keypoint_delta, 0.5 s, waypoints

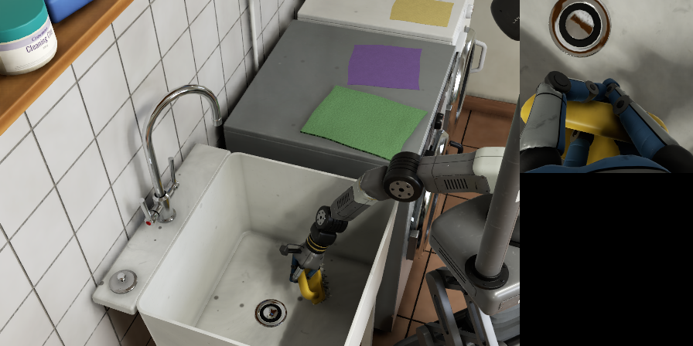R -3 1508 1091, -45 88 -16, 37 34 86, 1, tips 0 -8 113, 4 0 127, 0 7 128, -2 0 123. Camera 2127, -5 71 71, 100 7 0

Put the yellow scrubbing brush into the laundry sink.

R500507500502502504498499496t500504497i449500445m500447445r539500455
